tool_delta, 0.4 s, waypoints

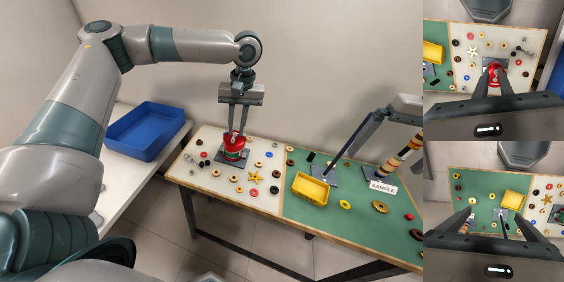R 455 326 283, 0 100 0, -90 0 44, 128. L 85 360 445, 0 100 0, -99 0 16, 26. Base. Camera 1318, 0 68 74, 100 0 0

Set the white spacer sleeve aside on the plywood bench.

R500500500 L481506534500500526500 B500500500
